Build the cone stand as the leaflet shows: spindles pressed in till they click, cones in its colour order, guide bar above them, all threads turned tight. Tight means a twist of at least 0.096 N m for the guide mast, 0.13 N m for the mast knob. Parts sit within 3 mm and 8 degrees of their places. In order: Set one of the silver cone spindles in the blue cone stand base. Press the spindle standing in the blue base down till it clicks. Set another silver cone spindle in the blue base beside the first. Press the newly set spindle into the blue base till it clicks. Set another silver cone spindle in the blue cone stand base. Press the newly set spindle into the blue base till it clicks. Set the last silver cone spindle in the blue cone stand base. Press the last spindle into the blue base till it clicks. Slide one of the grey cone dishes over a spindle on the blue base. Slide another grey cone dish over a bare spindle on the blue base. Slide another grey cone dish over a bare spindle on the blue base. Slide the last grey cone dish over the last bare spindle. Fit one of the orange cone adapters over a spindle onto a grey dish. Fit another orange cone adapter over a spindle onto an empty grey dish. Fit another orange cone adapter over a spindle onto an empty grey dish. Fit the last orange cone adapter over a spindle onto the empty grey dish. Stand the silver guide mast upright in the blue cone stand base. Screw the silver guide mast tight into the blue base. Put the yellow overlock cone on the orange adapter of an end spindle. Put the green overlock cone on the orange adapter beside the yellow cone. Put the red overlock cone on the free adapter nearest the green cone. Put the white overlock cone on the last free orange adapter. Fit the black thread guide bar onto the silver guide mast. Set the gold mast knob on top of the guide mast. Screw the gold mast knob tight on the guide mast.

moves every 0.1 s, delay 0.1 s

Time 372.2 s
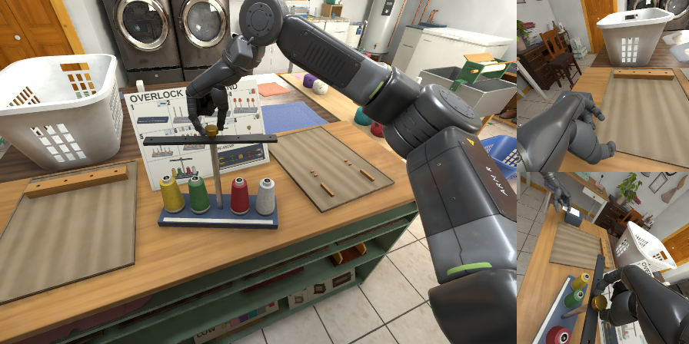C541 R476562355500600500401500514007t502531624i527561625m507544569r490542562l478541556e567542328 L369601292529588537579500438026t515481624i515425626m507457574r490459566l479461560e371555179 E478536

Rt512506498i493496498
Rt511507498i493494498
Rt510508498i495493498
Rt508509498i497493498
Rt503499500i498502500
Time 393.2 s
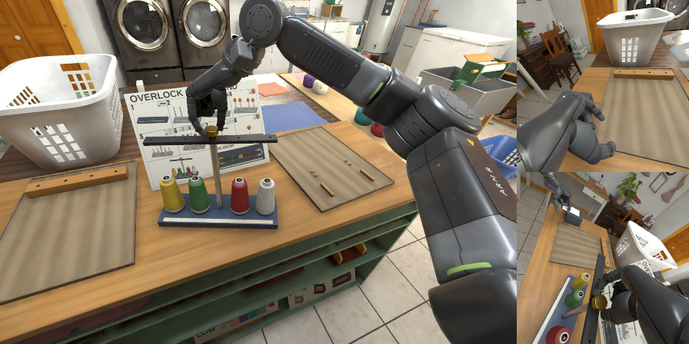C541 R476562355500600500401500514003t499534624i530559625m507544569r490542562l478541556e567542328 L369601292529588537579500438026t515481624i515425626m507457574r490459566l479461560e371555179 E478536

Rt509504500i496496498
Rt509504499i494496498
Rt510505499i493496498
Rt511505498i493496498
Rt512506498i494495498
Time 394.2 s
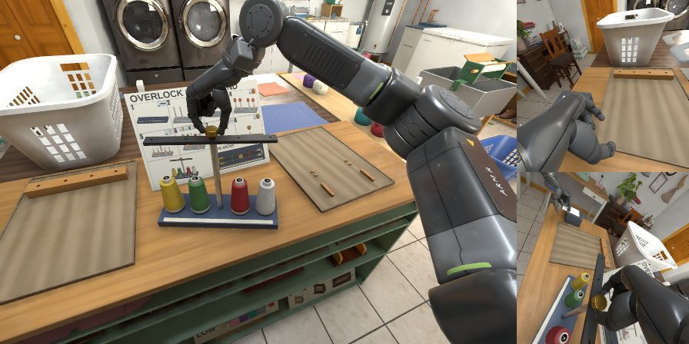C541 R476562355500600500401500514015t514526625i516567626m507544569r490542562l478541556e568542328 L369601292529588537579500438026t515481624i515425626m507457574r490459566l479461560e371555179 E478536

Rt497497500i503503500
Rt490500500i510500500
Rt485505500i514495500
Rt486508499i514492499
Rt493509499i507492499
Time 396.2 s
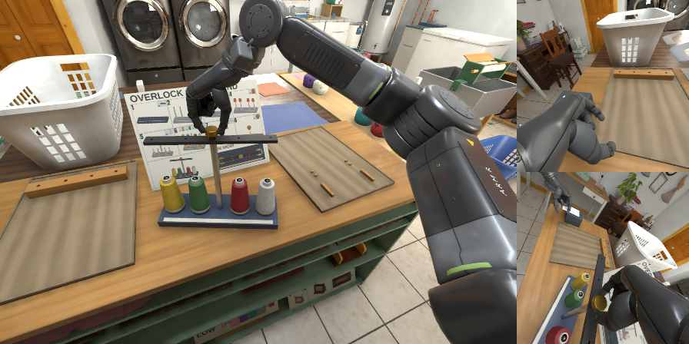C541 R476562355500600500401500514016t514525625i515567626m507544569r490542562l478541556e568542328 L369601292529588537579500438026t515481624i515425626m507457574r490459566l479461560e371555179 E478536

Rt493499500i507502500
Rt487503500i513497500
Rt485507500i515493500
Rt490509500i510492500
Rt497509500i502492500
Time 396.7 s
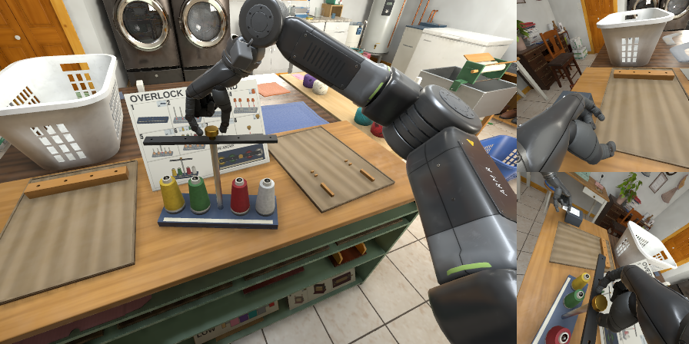C541 R476562355500600500401500514013t500527624i531565625m507544569r490542562l478541556e568542328 L369601292529588537579500438026t515481624i515425626m507457574r490459566l479461560e371555179 E478536

Rt505509500i496491499
Rt508509499i494491498
Rt508505500i496495499
R501499499i496495498
Rt509504500i495496498
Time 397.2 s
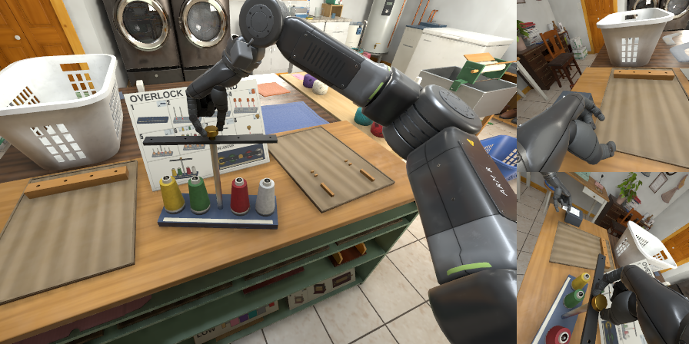C541 R476562355500600500401500514004t500533624i530559625m507544569r490542562l478541556e567542328 L369601292529588537579500438026t515481624i515425626m507457574r490459566l479461560e371555179 E478536

Rt510504499i494496498
Rt511504499i493497498
Rt512505498i493496498
Rt512506498i493495498
Rt512507498i494494498
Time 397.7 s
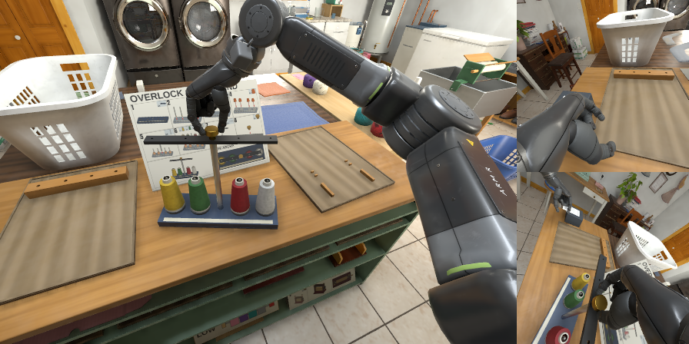C541 R476562355500600500401500514011t506528624i522564625m507544569r490542562l478541556e567542328 L369601292529588537579500438026t515481624i515425626m507457574r490459566l479461560e371555179 E478536

Ri495493498
Rt506499500i497502500
Rt505497500i499505500
Rt501496500i500505500
Rt496498500i505503500
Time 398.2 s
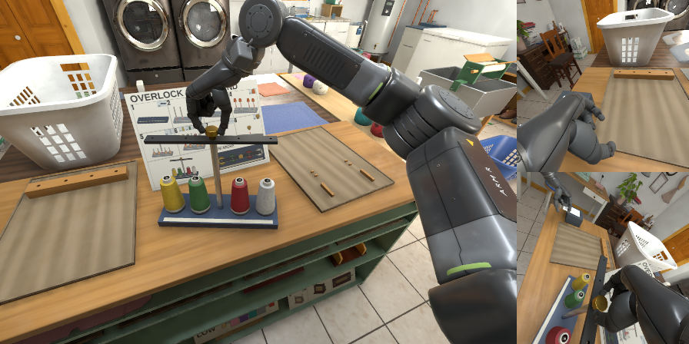C541 R476562355500600500401500514017t515524624i516568625m507544569r490542562l478541556e568542328 L369601292529588537579500438026t515481624i515425626m507457574r490459566l479461560e371555179 E478536

Rt489501500i511499500
Rt484506500i514494500
Rt486508500i512492500
Rt494509499i505492499
Rt503509500i499492499
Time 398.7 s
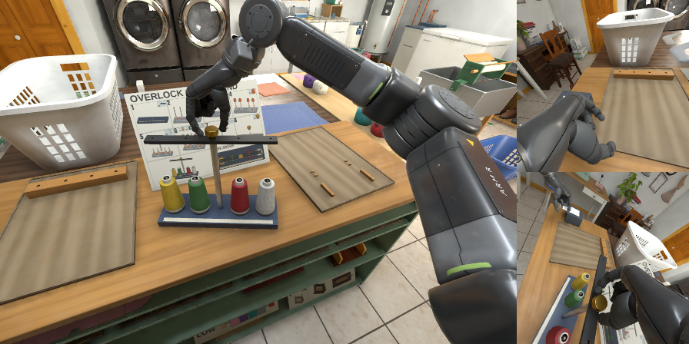C541 R476562355500600500401500514013t498527625i531565626m507544569r490542562l478541556e568542328 L369601292529588537579500438026t515481624i515425626m507457574r490459566l479461560e371555179 E478536

Rt507509499i494491498
Rt509506500
hold
Rt509504500i496496498
Rt510504499i495496498
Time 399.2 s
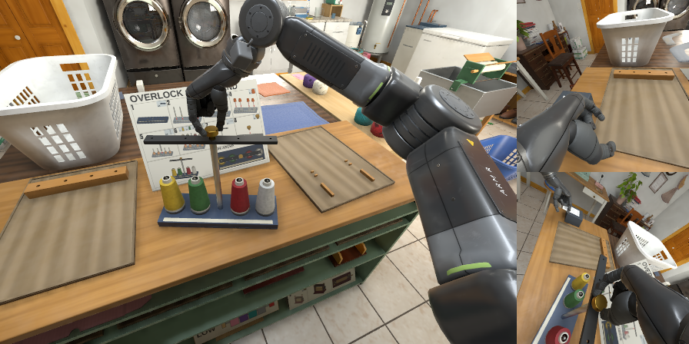C541 R476562355500600500401500514004t500533624i529559625m507544569r490542562l478541556e567542328 L369601292529588537579500438026t515481624i515425626m507457574r490459566l479461560e371555179 E478536

Rt511503499i493497498
Rt513503499i493497498
Rt513505499i493496498
Rt513507499i494495498
Ri495494498
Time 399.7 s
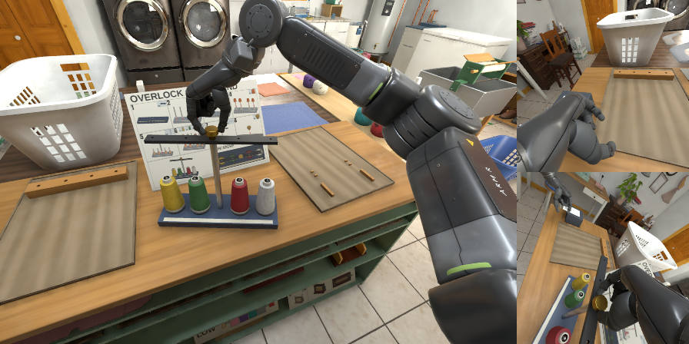C541 R476562355500600500401500514012t508527624i521564625m507544569r490542562l478541556e567542328 L369601292529588537579500438026t515481624i515425626m507457574r490459566l479461560e371555179 E478536

Rt506500500i495502500
Rt505497500i497504500
Rt504496500i499505500
Rt499497500i503503500
Rt491500500i508500500
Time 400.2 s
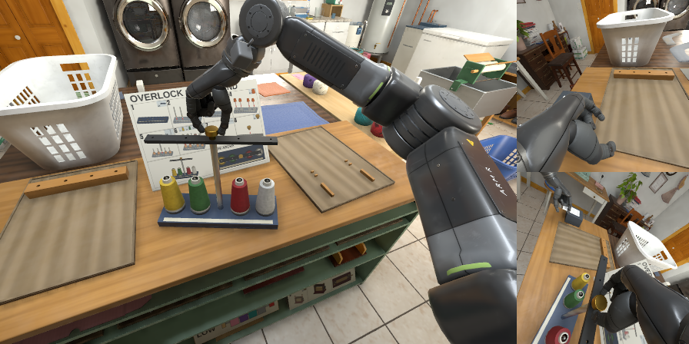C541 R476562355500600500401500514019t515523625i515569625m507544569r490542562l478541556e568542328 L369601292529588537579500438026t515481624i515425626m507457574r490459566l479461560e371555179 E478536

Rt485504500i513496500
Rt485508500i514493500
Rt492508500i509492500
Rt500509499i501492499
Rt506510499i496491498
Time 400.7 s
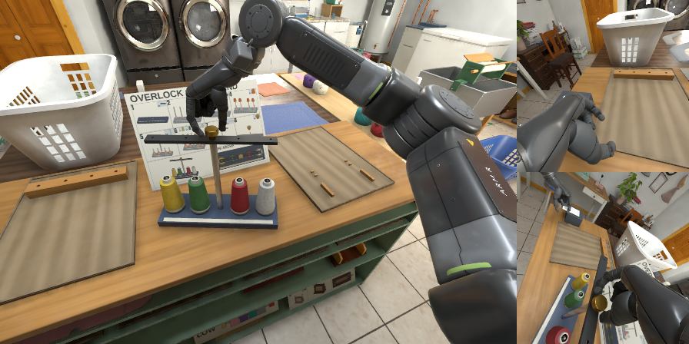C541 R476562355500600500401500514008t498530625i533562625m507544569r490542562l478541556e568542328 L369601292529588537579500438026t515481624i515425626m507457574r490459566l479461560e371555179 E478536

Rt507509499i494491498
Rt508505500i496495499
R501499499i495496499
Rt509504499i495496498
Rt510504499i494497498
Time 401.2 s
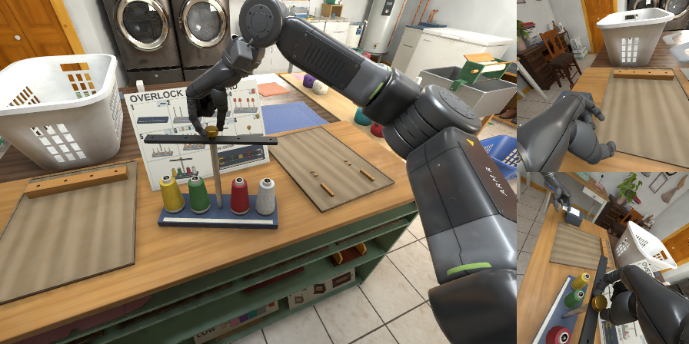C541 R476562355500600500401500514005t500532624i528560625m507544569r490542562l478541556e568542328 L369601292529588537579500438026t515481624i515425626m507457574r490459566l479461560e371555179 E478536

Rt512504499i493497498
Rt514504499i493496498
Rt514505499i493495498
Rt514506499i495494498
Ri496493498
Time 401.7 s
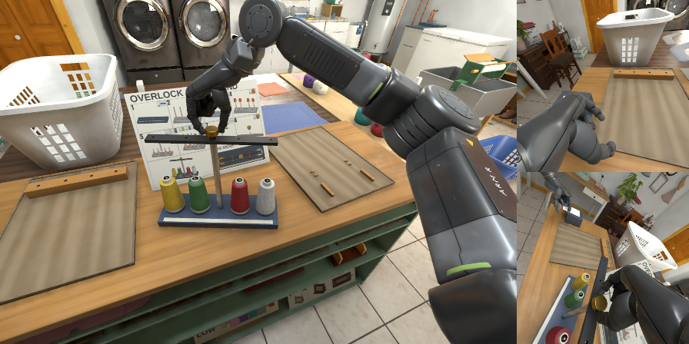C541 R476562355500600500401500514013t508527624i518565625m507544569r490542562l478541556e568542328 L369601292529588537579500438026t515481624i515425626m507457574r490459566l479461560e371555179 E478536

Rt508506499i499495499
Rt504501499i499501499
Rt503496500i499505500
Rt503496500
hold
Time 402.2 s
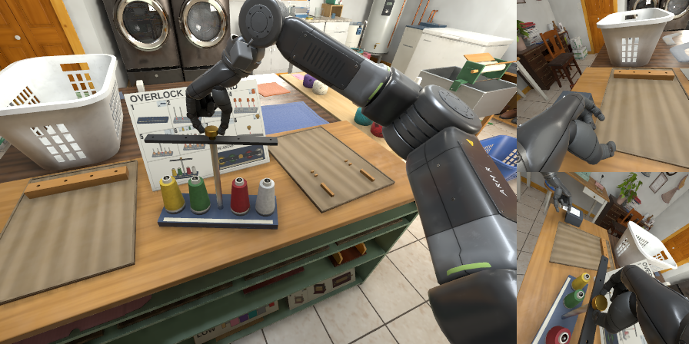C541 R476562355500600500401500514018t514524624i515569625m507544569r490542562l478541556e567542328 L369601292529588537579500438026t515481624i515425626m507457574r490459566l479461560e371555179 E478536

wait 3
Rm500500502r500500501
Ri500501500r500498503l500498503
Rm500500502r500498503
Rt500505500i500495500m500499503r500499503l501499503
Ri500495500
Rt500505500i500495500
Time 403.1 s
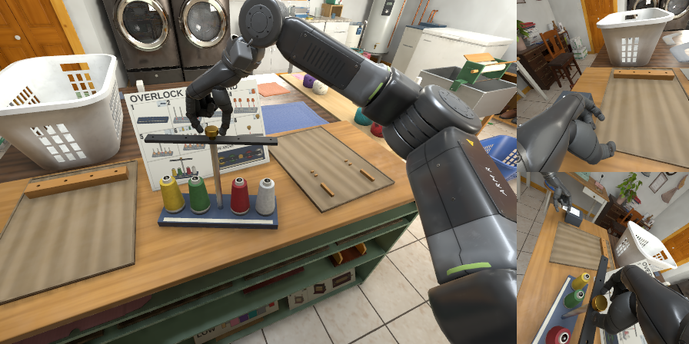C541 R476562355500600500401500514017t515524624i515569625m507543573r490540566l479539559e568542328 L369601292529588537579500438026t515481624i515425626m507457574r490459566l479461560e371555179 E478536

Rt500499500i500495500
Rt500506498i501493498r500500499l500500499
Rt501514497i502486496m500500498r500500497l500500498
Rt502522494i503480493m500500497l500500497
Rt502522493i503480493m500500497r500500497
R502499499500502500500t502523493i504478492m500500497r500500497l501500497
R501499500500507500500m500500497r500500497
